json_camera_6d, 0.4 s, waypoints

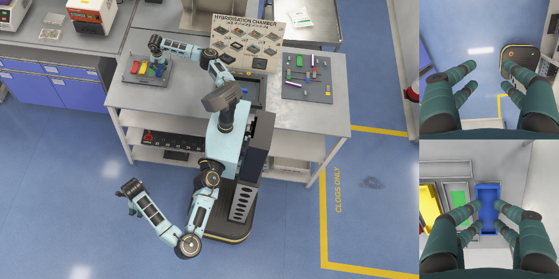R -295 -421 2068, -2 44 90, 99 14 -5, 16, tips 19 -18 131, 19 14 132, -19 14 132, -19 -17 131. L -303 297 1538, -3 48 87, 24 -85 48, 38, tips 19 27 131, 19 -27 131, -19 -27 131, -19 27 131. Base. Camera 1660, 3 -48 -88
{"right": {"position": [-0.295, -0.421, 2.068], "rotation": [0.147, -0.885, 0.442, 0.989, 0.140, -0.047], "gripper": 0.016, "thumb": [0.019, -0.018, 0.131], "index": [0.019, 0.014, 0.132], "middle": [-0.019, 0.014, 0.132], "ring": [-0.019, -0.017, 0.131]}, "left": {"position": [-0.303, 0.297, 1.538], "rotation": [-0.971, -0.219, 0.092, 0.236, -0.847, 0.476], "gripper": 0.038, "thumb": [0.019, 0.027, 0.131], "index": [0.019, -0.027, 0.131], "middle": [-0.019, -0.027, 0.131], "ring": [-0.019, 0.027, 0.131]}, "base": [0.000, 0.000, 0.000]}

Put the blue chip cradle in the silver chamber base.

{"right": {"position": [-0.295, -0.419, 2.072], "rotation": [0.145, -0.864, 0.481, 0.989, 0.141, -0.044], "gripper": 0.001, "thumb": [0.019, -0.011, 0.129], "index": [0.019, 0.005, 0.128], "middle": [-0.019, 0.005, 0.128], "ring": [-0.019, -0.007, 0.128]}, "left": {"position": [-0.303, 0.297, 1.538], "rotation": [-0.971, -0.219, 0.092, 0.236, -0.847, 0.476], "gripper": 0.037, "thumb": [0.019, 0.027, 0.131], "index": [0.019, -0.027, 0.131], "middle": [-0.019, -0.027, 0.131], "ring": [-0.019, 0.028, 0.131]}, "base": [0.000, 0.000, 0.000]}
